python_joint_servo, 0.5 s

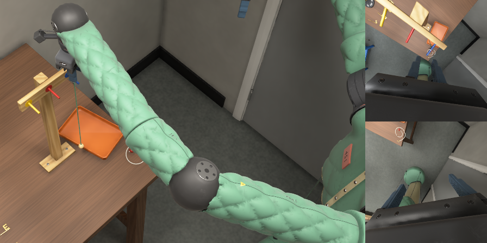R joints 130 75 -89 124 -58 115 -124, 492 -415 616, 0 0 -100, 0 -100 0, 110. L joints 110 -1 -99 52 -69 95 -145, 924 -179 505, -1 0 -100, -30 -95 0, 28. Torso joints 736. Camera 686 744 1807, -4 -52 -85, -99 -7 9
right.servo_j([2.265, 1.311, -1.561, 2.157, -1.015, 2.015, -2.167])
right.gripper.move(0.110)
left.servo_j([1.918, -0.011, -1.727, 0.913, -1.202, 1.656, -2.532])
left.gripper.move(0.028)
torso.move(0.736)

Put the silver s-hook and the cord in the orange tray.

right.servo_j([2.265, 1.311, -1.560, 2.157, -1.014, 2.015, -2.165])
left.servo_j([1.894, -0.051, -1.730, 0.850, -1.218, 1.645, -2.582])
